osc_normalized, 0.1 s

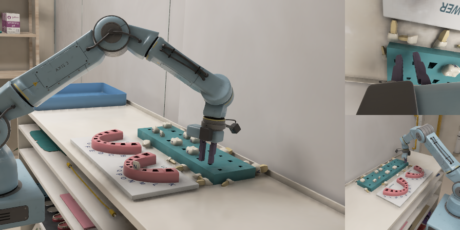R 616 -237 65, -7 -4 -100, -36 93 -1, 21. Base. Camera -87 -1200 471, 50 84 -23, 87 -50 6

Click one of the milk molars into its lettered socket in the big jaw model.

[0.073, 0.003, -0.001, -0.011, -0.044, 0.281, -0.24, 0.000, 0.000, 0.000]
